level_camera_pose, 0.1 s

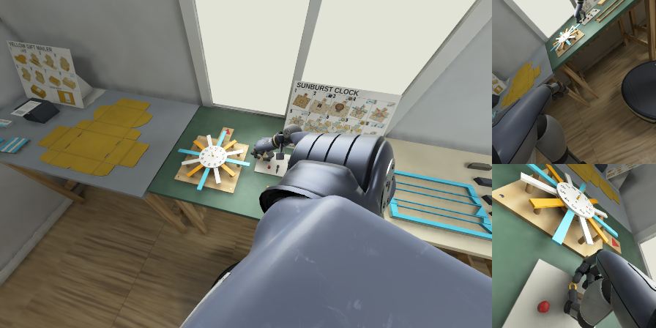R 72 696 515, 0 100 1, -94 -1 35, 3, tips 17 33 107, 19 58 108, 7 44 69, -10 40 61, -21 39 56. L -424 468 -256, 0 100 0, -27 0 -96, 96, tips 15 29 113, 21 -122 113, 4 -123 115, -12 -123 111, -29 -118 91. Base. Head -54 55. Camera 699, 0 82 57, 100 0 0
R518674379500600501406499535003t500500500i500500500m500500500r500500500l500500500 L394617186500600500473500404096t500500500i500500500m500500500r500500500l500500500 B500500500 E500500

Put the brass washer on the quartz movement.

R518674379500600501406500535000t500503498i500497498m500500498r500500498l500500498 Li500499499l500498499
